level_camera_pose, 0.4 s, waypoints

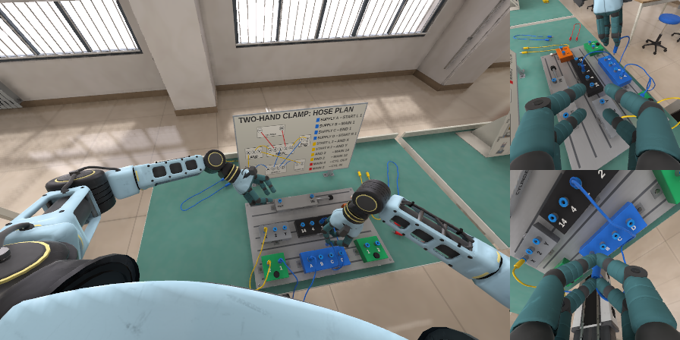R 256 590 156, -13 98 -17, 81 1 -58, 0, tips 19 -3 130, 19 6 133, -19 7 132, -19 -4 132. L 45 538 281, 81 53 -27, -31 0 -95, 22, tips 19 19 131, 19 -19 131, -19 -19 131, -19 18 131. Base. Camera 766, 0 81 59, 100 0 0
R564648289487598483581501442000t500500500i500500500m500500500r500500500 L511634320581553473469500405022t500500500i500500500m500500500r500500500 B500500500

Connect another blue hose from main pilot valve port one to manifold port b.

R566662282476595481563500423000t500531476i500453453m500455457r500545455 L511635320580553474469500405022t500501500m500501500r500499500
